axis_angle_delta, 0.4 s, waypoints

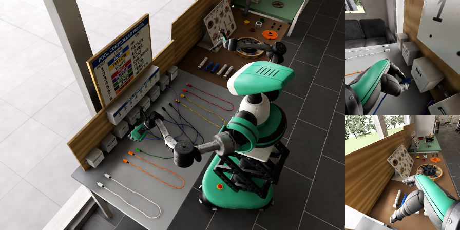R 495 -399 263, 70 1 -71, 0 -100 0, 96, tips 15 -12 123, 21 106 124, 4 106 125, -13 107 122, -28 104 102. L 644 393 68, 60 -1 -80, -1 -100 0, 3, tips 16 -33 125, 16 -57 126, 7 -45 64, -10 -43 57, -22 -41 52. Base. Camera -14 975 1353, 32 -52 -79, -85 -53 0

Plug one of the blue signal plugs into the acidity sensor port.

right position: 0.0 0.0 0.0; thumb: 0.0 0.0 0.0; index: 0.0 0.0 0.0; middle: 0.0 0.0 0.0; ring: 0.0 0.0 0.0; little: 0.0 0.0 0.0
left position: 0.8 0.1 0.1; gripper: 0.0; thumb: 0.1 -0.8 -0.2; index: 0.1 0.8 -0.2; middle: 0.0 0.0 0.0; ring: 0.0 0.0 0.0; little: 0.1 0.0 0.0
